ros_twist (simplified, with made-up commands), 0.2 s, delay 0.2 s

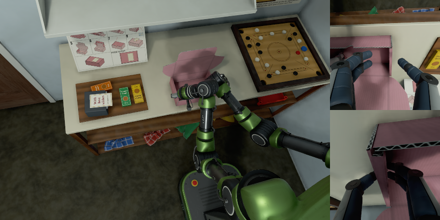R 666 -2 793, 34 0 -94, 0 100 0, 3, tips 0 -11 145, 12 10 146, -12 10 146. L 590 215 888, 29 -7 -95, 14 99 -2, 55, tips 0 37 145, 12 -35 147, -12 -35 147. Base. Camera 166 510 1900, 34 -17 -93, -24 -97 9

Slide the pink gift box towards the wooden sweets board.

right_twist: {linear: {x: 0.037, y: 0.050, z: -0.002}, angular: {x: -0.01, y: 0.02, z: -0.05}}
right_gripper: {position: 0.000}
right_thumb: {thumb_x: 0.000, thumb_y: -0.085, thumb_z: 0.045}
right_index: {index_x: 0.000, index_y: 0.062, index_z: 0.032}
right_middle: {middle_x: 0.000, middle_y: 0.070, middle_z: 0.035}
left_twist: {linear: {x: 0.087, y: 0.069, z: -0.016}, angular: {x: -0.04, y: 0.28, z: 0.23}}
left_gripper: {position: 0.056}
left_thumb: {thumb_x: 0.000, thumb_y: 0.000, thumb_z: 0.000}
left_index: {index_x: 0.000, index_y: 0.000, index_z: 0.000}
left_middle: {middle_x: 0.000, middle_y: 0.000, middle_z: 0.000}
cmd_vel: {linear: {x: 0.000, y: 0.000}, angular: {z: 0.00}}
